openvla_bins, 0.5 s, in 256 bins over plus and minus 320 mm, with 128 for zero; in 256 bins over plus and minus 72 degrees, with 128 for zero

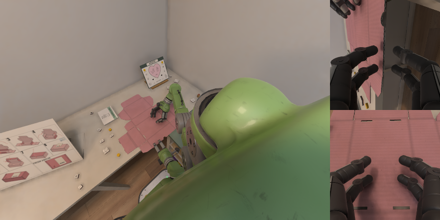R -67 65 827, -53 79 30, -66 -61 44, 45, tips 19 -30 147, 18 31 147, -18 30 146, -18 -31 146. L -44 237 733, -42 -30 85, 35 81 46, 24, tips 19 20 147, 18 -20 147, -18 -20 146, -18 20 147. Base. Head -41 54. Camera 740, 0 -58 -81

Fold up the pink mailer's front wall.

128 128 128 128 128 128 91 128 128 128 128 128 128 128 128 129 128 128 128 118 114 126 114 153 121 48 128 128 128 128 128 128 128 128 128 128 128 128 128 128 128 128 128
